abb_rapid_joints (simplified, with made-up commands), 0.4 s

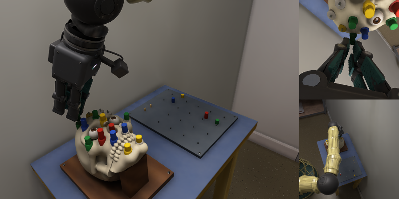R joints 123 18 74 112 -82 -58 52, 639 185 171, 31 29 -91, -67 74 0, 10. Torso joints 461. Camera 240 244 414, 71 -46 -54, -57 -82 -5
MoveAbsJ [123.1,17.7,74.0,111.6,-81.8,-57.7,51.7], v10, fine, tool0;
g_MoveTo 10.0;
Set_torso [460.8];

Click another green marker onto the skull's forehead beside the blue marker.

MoveAbsJ [122.6,17.3,73.1,111.8,-82.8,-56.8,52.4], v30, fine, tool0;
g_MoveTo 0.3;
